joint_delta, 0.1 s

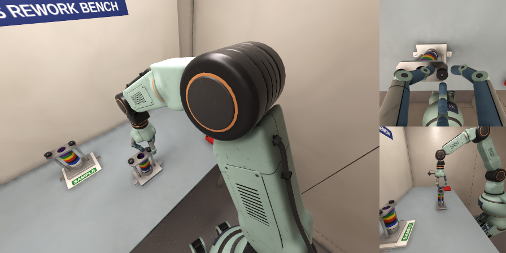R joints -22 19 96 -4 57 126, 453 182 1019, 1 0 -100, -21 -98 0, 38, tips 0 -27 147, 23 14 147, -23 14 147. Torso joints 263. Base. Camera 47 175 1515, 64 -31 -70, -43 -90 0

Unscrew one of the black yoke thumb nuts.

R500505503500492501501t500500500i500500501m500500500 B500500500
